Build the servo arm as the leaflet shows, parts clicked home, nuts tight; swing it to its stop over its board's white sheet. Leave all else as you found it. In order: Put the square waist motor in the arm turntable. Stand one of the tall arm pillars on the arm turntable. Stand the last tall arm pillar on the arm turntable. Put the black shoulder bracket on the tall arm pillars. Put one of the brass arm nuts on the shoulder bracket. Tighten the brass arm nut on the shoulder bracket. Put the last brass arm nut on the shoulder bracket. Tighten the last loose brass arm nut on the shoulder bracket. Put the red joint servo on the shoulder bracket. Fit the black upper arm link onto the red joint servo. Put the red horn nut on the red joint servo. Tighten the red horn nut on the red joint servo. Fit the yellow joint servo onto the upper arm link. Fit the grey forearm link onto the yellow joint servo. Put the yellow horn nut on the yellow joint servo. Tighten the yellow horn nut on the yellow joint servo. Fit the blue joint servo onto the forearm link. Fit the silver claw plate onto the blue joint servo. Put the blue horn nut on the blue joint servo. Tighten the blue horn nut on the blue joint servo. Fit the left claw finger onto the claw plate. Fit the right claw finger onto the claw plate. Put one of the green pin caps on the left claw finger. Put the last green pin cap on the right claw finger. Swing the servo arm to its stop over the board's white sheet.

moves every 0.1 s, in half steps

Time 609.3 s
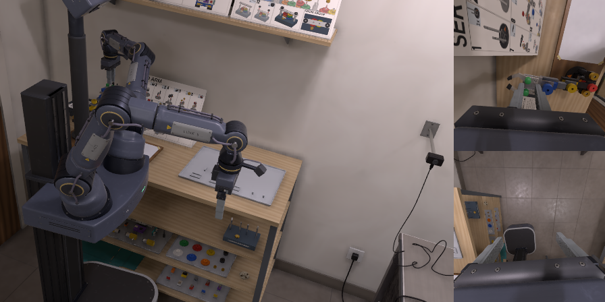C531 R522696496500600500476500403110e444626497 L381725756500600500473500404022e428662694

L490488480500466500500
L490496480498464499500
L489498479498464499500
L487500480500462500500e510498500
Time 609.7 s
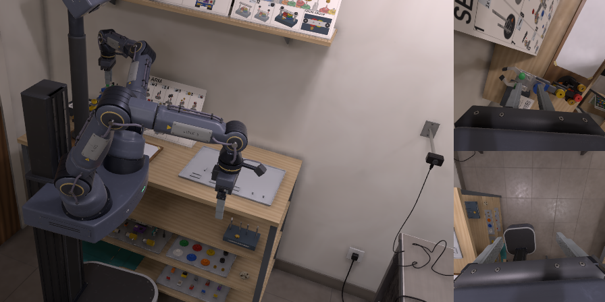C531 R522695496500600500476500403110e444626497 L378724752501600500500500400031e429660693

L489500481500462500500e511498499
L490500480500464500500e508498499
L489500479500464500500
L489500479500464500500
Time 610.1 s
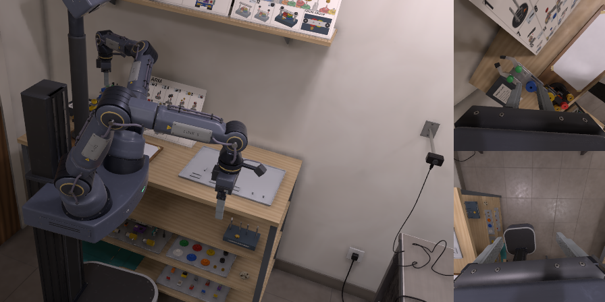C531 R522696496500600500476500403110e444626497 L377724749500600500525500403031e431659693

L487500480500464500500
L487500480500464500500
L489500481500464500500
L490500480500464500500
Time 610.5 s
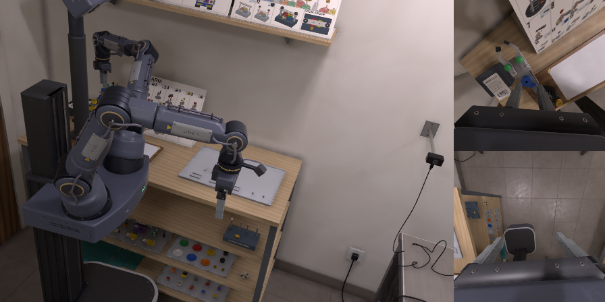C531 R522696496500600500476500403110e444626497 L374725745500600501550500413031e432658693

L489500479500464500500
L489502479500464500500
L490504480500464500500
L489506481500464500500
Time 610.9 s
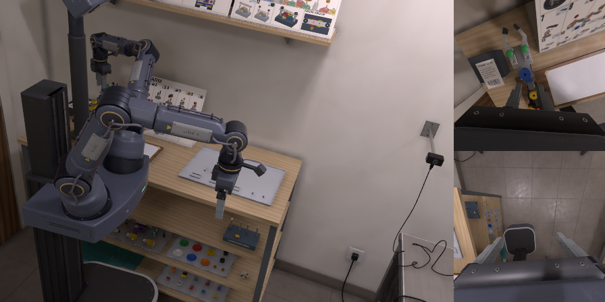C531 R522696496500600500476500403110e444626497 L372726741500600501572500431031e433658692

L487510480500464500500e505508506
L489520479500464500500
L489530479500464500500
L491542483500470500500
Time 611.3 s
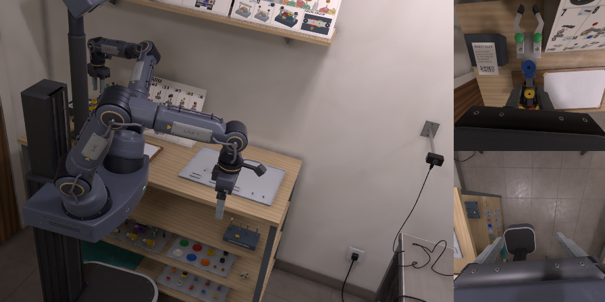C531 R522696496500600500476500403110e444626497 L370731736500600501590501456031e434659693

L493548487500478500500
L496538492500488500500
L498520496
L498506499
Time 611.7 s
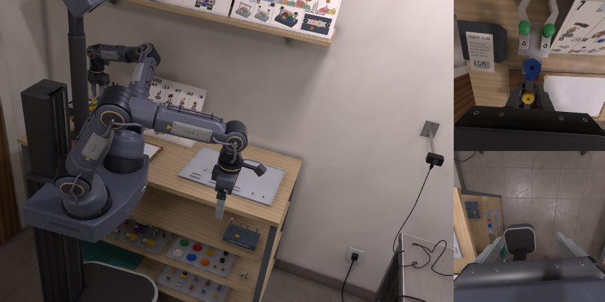C531 R522696496500600500476500403110e444626497 L369738735500600500593501463031e434662695

hold
hold
L497500498
L498504496
L498514496
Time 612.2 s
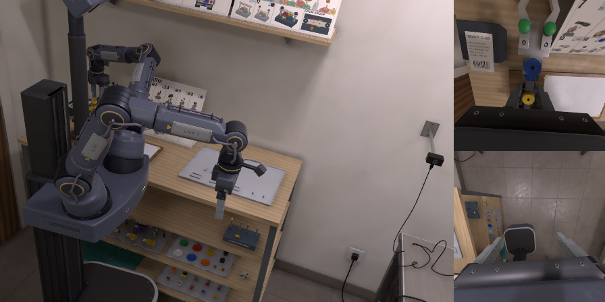C531 R522696496500600500476500403110e444626497 L369739735500600500593501462031e434663695

L498522499
L498520499
L498514499
hold
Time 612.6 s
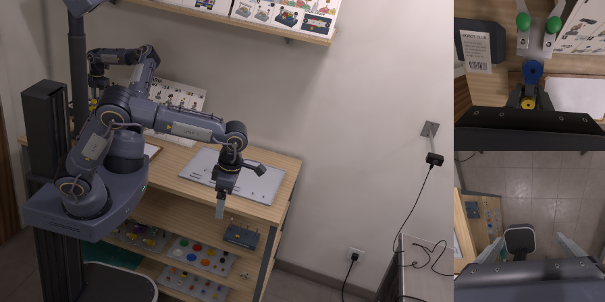C531 R522696496500600500476500403110e444626497 L369743735500600500593500462031e434665696

hold
L500498497500500500480
hold
hold
hold
